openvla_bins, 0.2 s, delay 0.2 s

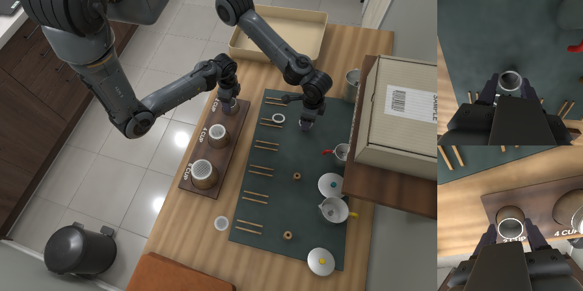R 47 -177 1097, 13 43 89, -33 87 -37, 63. L 329 -91 1010, 13 44 89, -33 86 -38, 51. Base. Camera 970, -13 -44 -89

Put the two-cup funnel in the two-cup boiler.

125 132 108 128 126 124 170 124 118 109 128 128 128 127 128 128 128
